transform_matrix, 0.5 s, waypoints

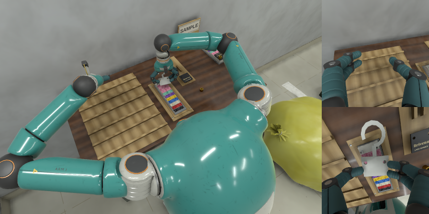R 462 -107 75, -2 -2 -100, -30 -95 2, 48, tips 0 -33 131, 12 32 131, -12 32 132. L 558 194 185, 72 -23 -65, -30 -95 0, 63, tips 0 41 146, 12 -40 147, -12 -40 146. Base. Camera -96 240 811, 49 -28 -83, -53 -85 -3
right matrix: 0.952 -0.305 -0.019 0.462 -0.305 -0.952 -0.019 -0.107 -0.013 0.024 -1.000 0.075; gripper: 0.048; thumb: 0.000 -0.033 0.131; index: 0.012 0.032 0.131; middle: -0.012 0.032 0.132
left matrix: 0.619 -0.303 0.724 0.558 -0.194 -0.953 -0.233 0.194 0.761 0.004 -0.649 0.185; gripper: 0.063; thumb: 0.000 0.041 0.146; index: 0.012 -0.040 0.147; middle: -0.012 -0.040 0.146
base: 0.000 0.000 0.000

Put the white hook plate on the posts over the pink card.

right matrix: 0.998 -0.061 -0.007 0.461 -0.061 -0.998 -0.020 -0.106 -0.005 0.021 -1.000 0.067; gripper: 0.033; thumb: 0.000 -0.030 0.130; index: 0.012 0.030 0.131; middle: -0.012 0.030 0.131
left matrix: 0.619 -0.303 0.724 0.558 -0.195 -0.953 -0.233 0.193 0.761 0.003 -0.649 0.185; gripper: 0.064
